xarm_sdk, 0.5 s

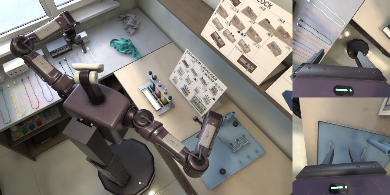R 268 -515 911, 0 1 -100, 96 -29 0, 48. L 398 442 1181, 0 0 -100, 0 -100 0, 110. Base. Camera -271 -475 2190, 44 28 -86, 44 -89 -6
right.set_servo_cartesian([268.1, -515.0, 910.8, -180.0, -0.4, 73.2])
right.set_gripper_position(368)
left.set_servo_cartesian([397.9, 442.0, 1180.8, 179.9, 0.1, 0.0])
left.set_gripper_position(850)
base.move(0.0, 0.0, 0.0)

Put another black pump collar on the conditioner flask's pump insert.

right.set_servo_cartesian([194.2, -640.1, 876.6, -180.1, -0.3, 75.7])
left.set_servo_cartesian([398.1, 442.0, 1180.1, 180.0, 0.1, 0.0])
base.move(0.0, -0.1, 0.0)
